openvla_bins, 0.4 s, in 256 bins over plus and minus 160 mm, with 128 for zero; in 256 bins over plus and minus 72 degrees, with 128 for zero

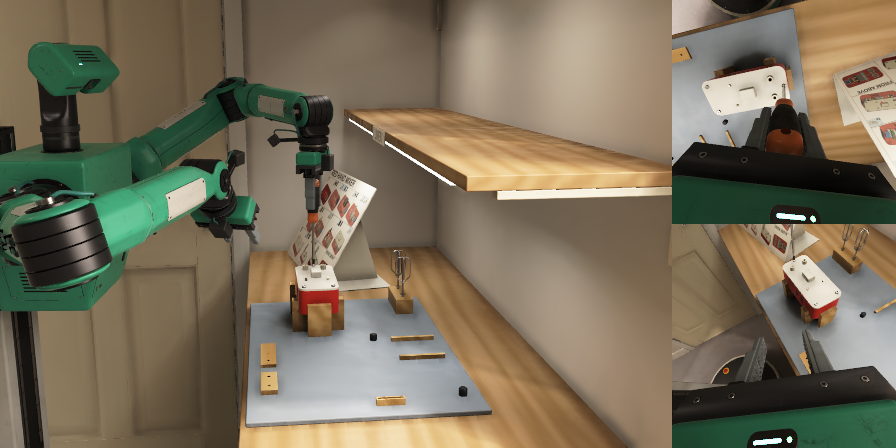R -182 24 1439, 20 47 86, 96 6 -26, 46. L -52 -49 1717, 0 98 21, 28 -20 94, 32. Base. Camera 577, -1 -98 -21

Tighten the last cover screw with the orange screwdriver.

128 128 128 128 128 128 107 129 128 128 128 217 148 53 128 128 128
